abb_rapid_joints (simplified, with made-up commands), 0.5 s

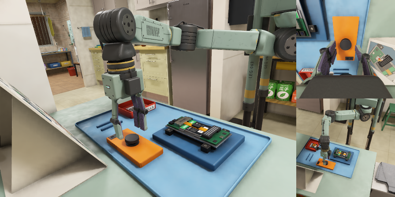R joints 62 97 -84 77 96 -97 -69, 778 -232 67, 0 0 -100, 100 -8 0, 55. Torso joints 598. Base. Camera 1028 107 290, -65 -68 -34, -70 71 -9
MoveAbsJ [61.7,96.9,-84.1,77.0,95.8,-97.4,-69.3], v10, fine, tool0;
g_MoveTo 55.2;
Set_torso [598.5];
Set_base [0.0,0.0,0.0];

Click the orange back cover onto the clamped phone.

MoveAbsJ [61.9,95.9,-84.6,77.6,94.7,-96.4,-69.1], v20, fine, tool0;
Set_base [0.1,0.0,0.0];
